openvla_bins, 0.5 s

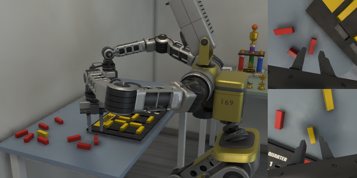R -131 14 1650, 0 95 31, -28 -30 91, 33. L -151 155 1223, 1 95 31, 99 -5 13, 33. Base. Camera 592, 0 -95 -31

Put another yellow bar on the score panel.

127 145 132 129 128 127 76 128 146 133 129 128 127 76 128 128 128
